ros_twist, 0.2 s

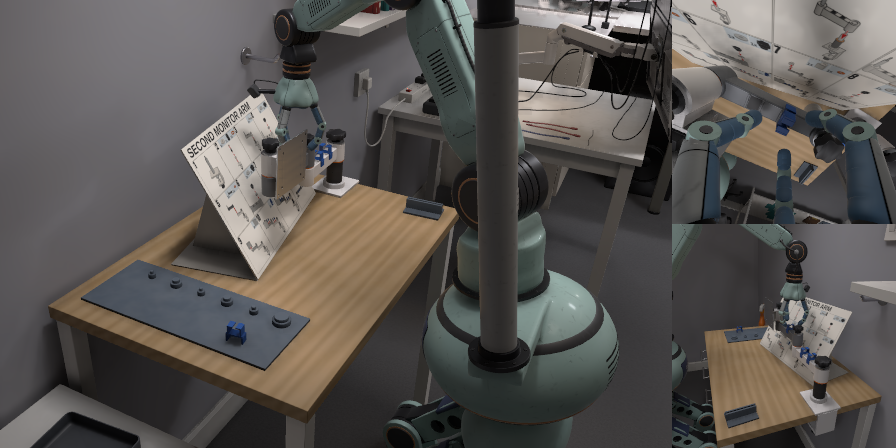R 453 -176 984, -2 4 -100, -1 -100 -4, 56, tips 0 -37 147, 31 19 147, -31 18 147. Base. Camera -214 1012 1529, 37 -79 -48, -89 -45 5

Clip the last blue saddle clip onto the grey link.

twist: {linear: {x: 0.006, y: -0.147, z: 0.091}, angular: {x: 0.01, y: -0.01, z: -0.32}}
gripper: {position: 0.058}
thumb: {thumb_x: 0.000, thumb_y: 0.000, thumb_z: 0.000}
index: {index_x: 0.000, index_y: 0.000, index_z: 0.000}
middle: {middle_x: 0.000, middle_y: 0.000, middle_z: 0.000}
cmd_vel: {linear: {x: 0.000, y: 0.000}, angular: {z: 0.00}}
